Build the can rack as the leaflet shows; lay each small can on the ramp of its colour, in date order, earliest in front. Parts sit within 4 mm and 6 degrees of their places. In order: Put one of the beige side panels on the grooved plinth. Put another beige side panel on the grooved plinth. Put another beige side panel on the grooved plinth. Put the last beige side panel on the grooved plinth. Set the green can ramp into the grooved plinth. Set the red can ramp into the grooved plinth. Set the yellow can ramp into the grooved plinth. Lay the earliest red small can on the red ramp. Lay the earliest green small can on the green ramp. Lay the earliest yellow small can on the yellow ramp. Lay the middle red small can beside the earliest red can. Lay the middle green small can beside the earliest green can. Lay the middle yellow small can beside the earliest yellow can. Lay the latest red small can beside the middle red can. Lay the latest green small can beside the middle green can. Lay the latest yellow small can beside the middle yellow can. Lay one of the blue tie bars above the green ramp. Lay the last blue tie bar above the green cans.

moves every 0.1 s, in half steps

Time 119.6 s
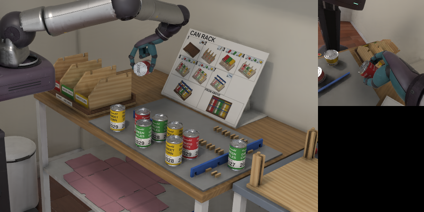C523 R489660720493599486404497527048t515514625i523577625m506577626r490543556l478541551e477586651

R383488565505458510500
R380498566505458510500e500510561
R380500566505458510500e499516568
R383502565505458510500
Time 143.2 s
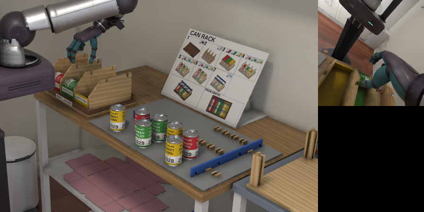C523 R433661737482598493416480450064t515507625i524586626m507586625r490540566l478539559e475588675

R591490404494578495500
R592498402494580495500
R593498401494580495500e482470337
R592498402492580493500e470472345
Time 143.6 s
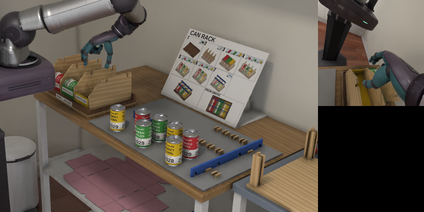C523 R449660720482598498402482495064t515507625i524586626m507586625r490540566l478539559e475581646

R592500402494578492500
R592500402494578492500
R592500402494578492500
R591498404495580493500
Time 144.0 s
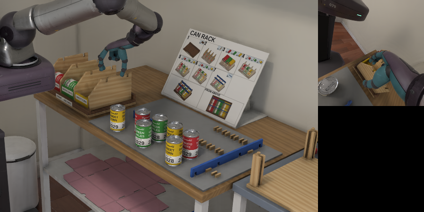C523 R466660704487599501410487542064t515507625i524586626m507586625r490540566l478539559e467576622

R591498404495580493500
R591500404494580492500
R591500404494580492500
R589498405494580492500
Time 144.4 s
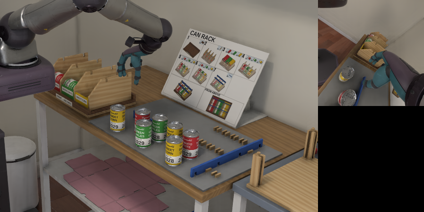C523 R482660687492600503439492579064t515507625i524586626m507586625r490540566l478539559e455570607

R591498404494578492500
R591498407494578492500
R592506405494576492500
R591514407495570493500
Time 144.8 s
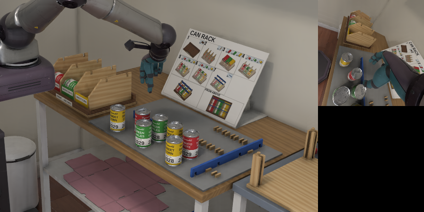C523 R499660671497600502482497598064t515507625i524586626m507586625r490540566l478539559e445566600

R585534410495556493500
R582552414495540496500
R572570425497522497500
R565576434
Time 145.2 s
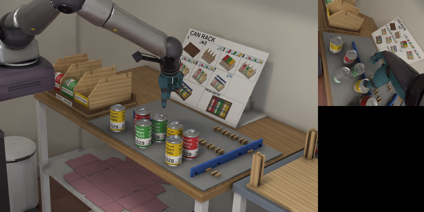C523 R514668655499600500510500599064t515507625i524586626m507586625r490540566l478539559e446571596

R549568450
R534552463e523560488
R517530480e512536492
R507512492
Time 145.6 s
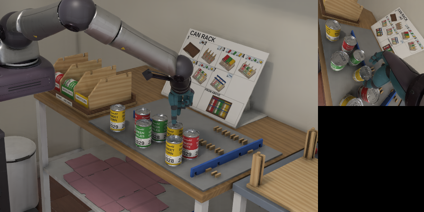C523 R521678648499600500511500599064t515507625i524586626m507586625r490540566l478539559e450582594

hold
hold
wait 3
R496496505
hold
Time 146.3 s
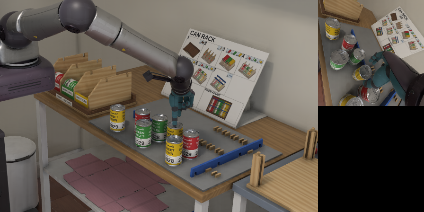C523 R521679648500600500511500599064t515507625i524586626m507586625r490540566l478539559e451582594

hold
hold
hold
R497514500
R497528500
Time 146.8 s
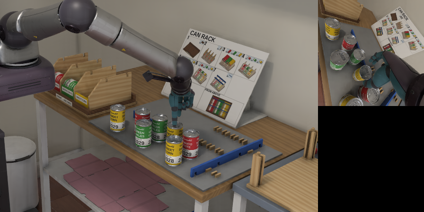C523 R521680648500600500511500599064t515507625i524586626m507586625r490540566l478539559e451582595

R497544500
R497552500
R497550500
R496542502
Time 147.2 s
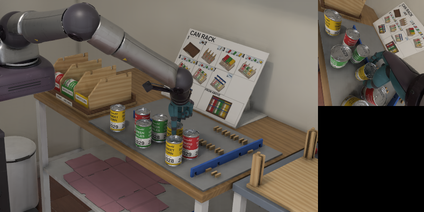C523 R521688648500600500511500599064t515507625i524586626m507586625r490540566l478539559e453587594

R497524500
R497512500
hold
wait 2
Rt500505500i500495500m500494500
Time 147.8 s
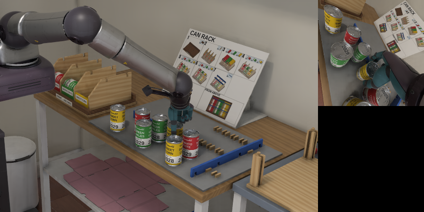C523 R521691648500600500511500599064t515507625i524586626m507586625r490540566l478539559e454590594

Rt500511500i500489500m500488500
Rt500511500i500488500m500488500
Rt500510500i500488500m500489500
Rt500504500i499500500m499498499r500500499
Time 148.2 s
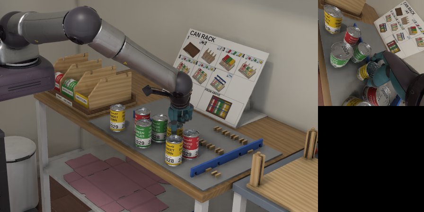C523 R521691648500600500511500599049t515513625i524576626m507577626r490540566l478539559e454590594

Rt501512498i499499499m499496498r500500497l501501498
R497496500t502519497i499496499m499494497
R497480500t501517497i499494499r500500497l501500497
R499456502t501518497i499489498m500488497r500500497l500500498
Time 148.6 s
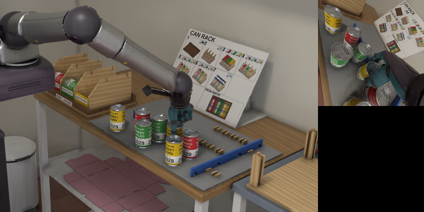C523 R521690648500600500511500599048t515515624i524578626m506578625r490540563l479540557e453589594

R499428502t500517497l500500498
R496406502r500500497l500500498
R496392502t500518497i499491499l501501498
R495392509501496498500m500490498r500501497l501501498
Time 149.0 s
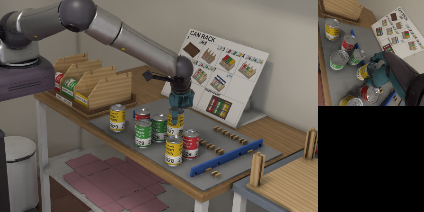C523 R521676648500600500511500599047t515514624i524577625m506577625r490540560l479540554e450580595

R489414538505482494500
R480442570508468488500r500501498l500500498
R473476598510454482500
R469500616513446479500
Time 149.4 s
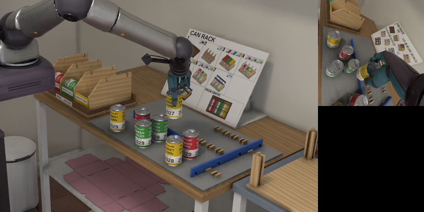C523 R519665658506600504495496600047t515515624i524577625m506577626r490541557l479541552e449575597

R468514623514442478500r499501499l500501499
R467518624514442478500
R467518624514442478500
R467518624514442478500r500501499
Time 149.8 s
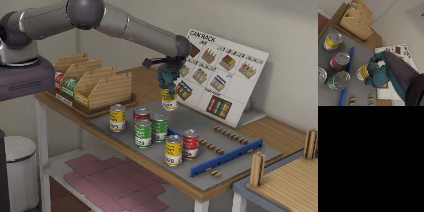C523 R514668680516598516461492592047t515515624i524577625m506577626r490542557l478541551e456582600

R467518624515442476500e554556541
R468520623515442476500e555556550
R468518623515442476500e556552561
R469520621512442476500e553548570
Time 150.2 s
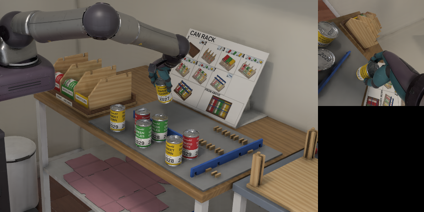C523 R509671702521593530430492571047t515515624i524577625m506577626r490543556l478542551e466591609

R469522619514444475500
R470530609515448476500
R473546577521460479500
R479566540525474480500
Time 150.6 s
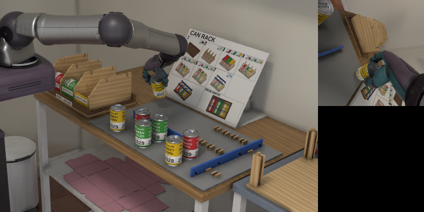C523 R505677722522586545411498546047t515515624i524577625m506577626r490543556l478542551e473600620

R485578505527486484500
R486574485523494488500
R485560474507498495500
R482544466489500504500
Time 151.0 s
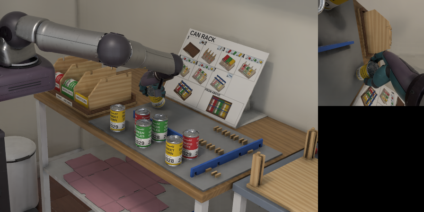C523 R503689721525578557408500540047t515515624i524577625m506577626r490543556l478542551e472613615

R480536465474500512500
R483538464466500515500
R488540474459500517500
R493532483455500519500
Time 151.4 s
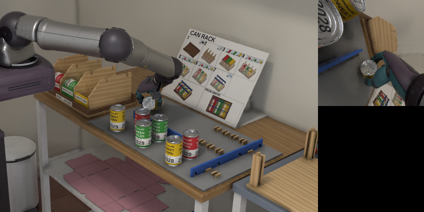C523 R500696715518588543408499540048t514514624i524576625m506577626r490543556l478542551e474609620

R495518496449500522500
R499506504445502524500
R502498510439500524500
R504496511439500524500
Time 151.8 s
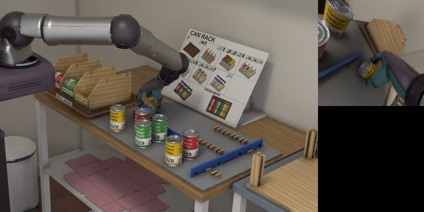C523 R499699714505599514408499540048t514514624i523577626m506577625r490543556l478542551e479603637

R502496510448500521500
R501496508460500516500
R499496504477500509500
hold
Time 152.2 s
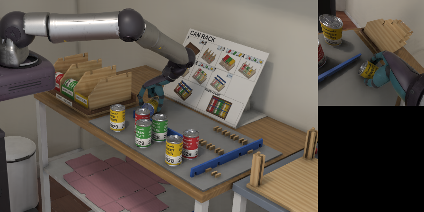C523 R499699714494599488408500540048t514514624i523577626m506577625r490543556l478542551e481604654

R497498500496500502500
hold
hold
R498480499t502523496i499490498m500488497e501498496
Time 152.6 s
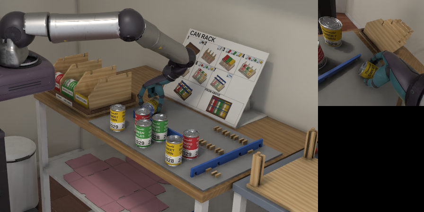C523 R499699714494599486408500540048t514514624i523577626m506577625r490543556l478542551e481604655

R498458499t502530493i499486497m500485495
R498424499t502531493
R498398499m500484495
R497378500t503531493
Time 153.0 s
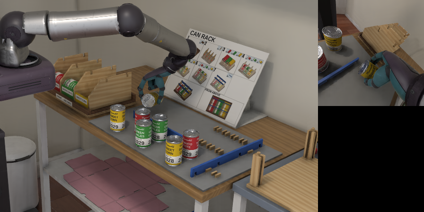C523 R499688714494599486408500540047t513514624i524576625m507577625r490543556l478542551e480598653

R492370501500498500500
R476372503500488503500
R458380509503476505500
R432408515505460510500
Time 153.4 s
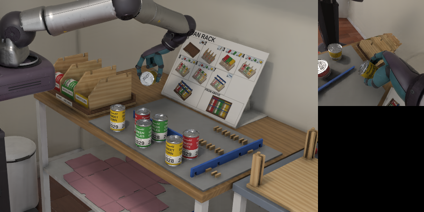C523 R496667715494599486406499535047t513514624i524576625m507577625r490543556l478542551e477585651

R409438520505446512500e492476519
R395470521505438515500
R391488522507436514500
R390498524508436515500t505531493
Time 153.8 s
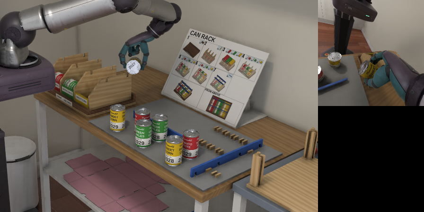C523 R480659719491599487400491501047t513514624i524576625m507577625r490543556l478542551e476581655

R390502524508436515500
R390502524507436517500
R391504522507436514500
R393502524507436514500
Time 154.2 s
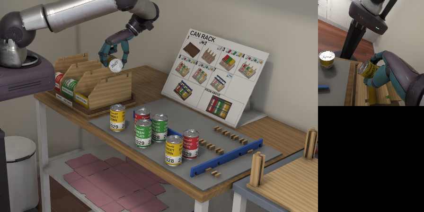C523 R461660723487598487409483463047t515514624i524576625m507576625r490543556l478542551e475582663

R400504522507440514500
R423514516505454510500
R451522508503472508500
R477518502
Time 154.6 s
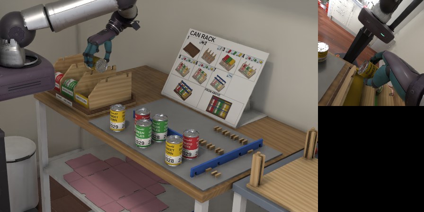C523 R447662726485598486425480437047t515514624i524576625m507576625r490543556l478542551e474584673

R493508499502496501500
hold
hold
R498498499
hold
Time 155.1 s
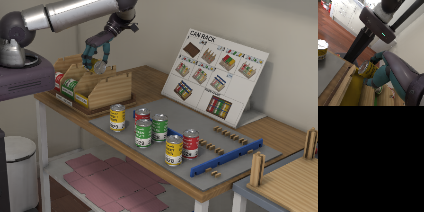C523 R446663727485598486426479436047t516514624i524576625m507576625r490543556l478542551e475585673

Rt502531493
R498498496
R500500494
hold
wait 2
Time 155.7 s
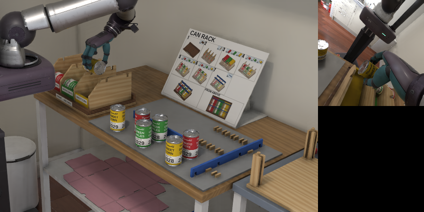C523 R446664726485598486426479436047t515514624i524576625m507576625r490543556l478542551e475585673

R497510497506500505500
R495524496512498510500e513530482
R497546495
R498562496508498507500
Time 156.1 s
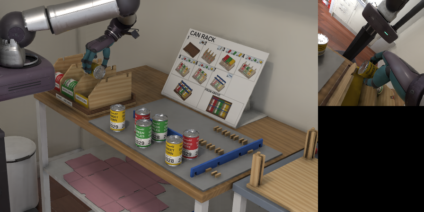C523 R445669726480598491428479434047t515514624i524576625m507576625r490543556l478542551e476589671

R497574497
R498576499502500501500
R498576499
R500570497
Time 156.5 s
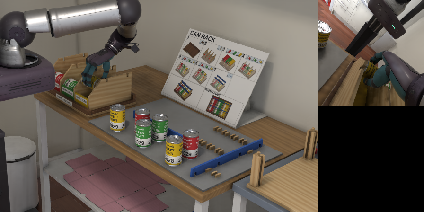C523 R445683726479597492428479434047t515514624i524576625m507576625r490543556l478542551e477597673

R500560497
R500546497
R498534499
R498526499
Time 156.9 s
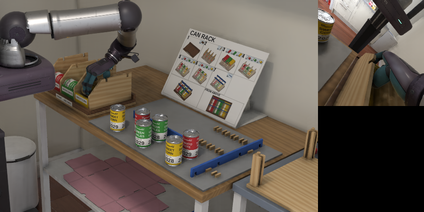C523 R445691726479597492428479434047t515514624i524576625m507576625r490543556l478542551e478602675

R498516499t501531493
hold
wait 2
Rt501516498i500493499m499492498
Rt501500500i500499500m500499500
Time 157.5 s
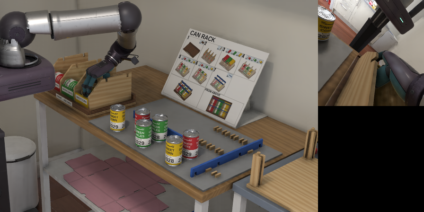C523 R445693726479598492428479434048t515514624i524577625m507577625r490543556l478542551e478603676

R500496497t500498500i500502500m500502500
R500494497t500496500i500504500m500504500
R497486495t500493500i500509500m500509500r500499502l500499501
R492478493t500494500r500499504l500499504e502492489
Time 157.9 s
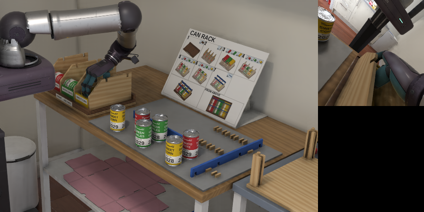C523 R445691726479598492428479434061t515508625i524584625m507584626r490542557l478541552e478603675

R488474490t500498500i500504500l500499503
R486470488m499501500r500499506l501499505
R489452491
R495430493t500501500r500499505l501499504
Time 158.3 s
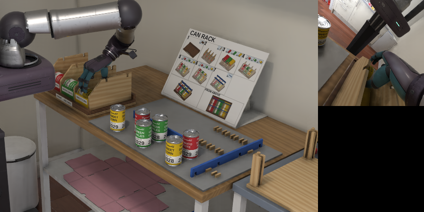C523 R443685724480598492428480434064t515507625i524586625m506586626r490541564l479540557e478600673

R500402494500502500500r500500502l500500502
R502384494498506499500r500500502l500500502
R513386482497524497500l500500501e493432444
R527404468495544496500
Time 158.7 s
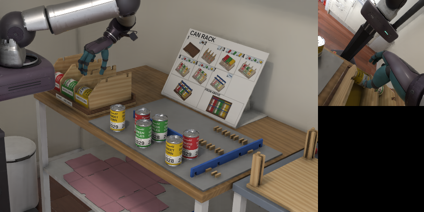C523 R444666723480598493423480440064t515507625i524586625m506586626r490541566l479539559e477588667

R539440455494562495500
R547470448495574493500
R550490445494578492500
R550498445494580492500
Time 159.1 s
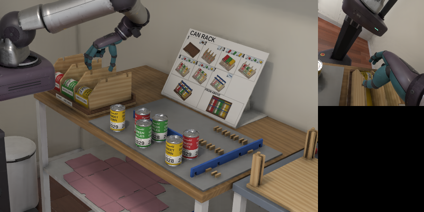C523 R453661714483598498404482478064t515507625i524586625m506586626r490541566l479539560e475580649

R548498444494580492500
R548500447494580492500
R548498447494580492500
R548500447495578490500
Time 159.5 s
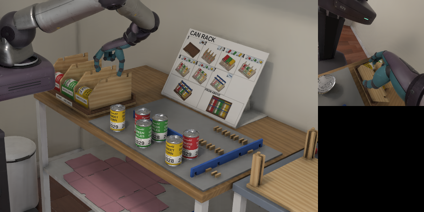C523 R462661706487599501404487526064t515507625i524586625m506586626r490541566l479539560e469574630

R548498447495580490500e445468408
R547498445495580490500
R548498447495580490500
R548500447495578490500
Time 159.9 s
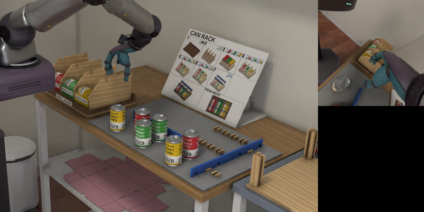C523 R471661696494600502427494568064t515507625i524586625m506586626r490541566l479539560e459568615

R548502447495578490500
R551506444494576492500
R559528435495566493500
R566550430497552495500
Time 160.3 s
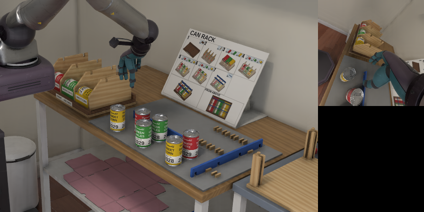C523 R480663686498600501463499593064t515507625i524586625m506586626r490541566l479539560e449562607

R568570430498532496500
R563578436
R550568448
R535552462
